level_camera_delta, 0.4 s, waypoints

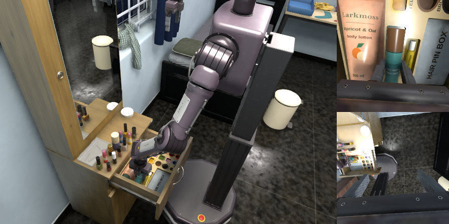R 60 489 1173, 0 100 0, 41 0 91, 110. L -60 1139 696, 0 100 -1, 92 0 -40, 33. Base. Camera 1730, 6 68 73, 100 -8 0

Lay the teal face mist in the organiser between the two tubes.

R500500500500500500500 L500500500500500500515 B500501500
